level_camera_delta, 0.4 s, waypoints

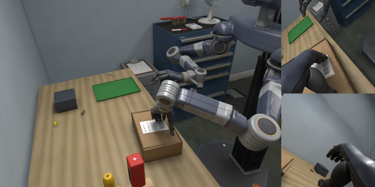R 63 539 893, -83 52 -19, -51 -85 -12, 63, tips 15 8 124, 21 86 125, 4 86 125, -12 86 122, -27 88 109. L 81 584 647, 12 99 -12, 25 -15 -96, 96, tips 15 12 123, 21 -105 124, 4 -105 125, -13 -107 122, -28 -104 102. Base. Camera 1480, -3 54 84, 100 6 0

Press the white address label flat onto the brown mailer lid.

R499501500500500500501t500499500i500500500m500500500r500500500 L505490475499500499500t500500500i500499500m500498501r500500500l499499499 B500500500
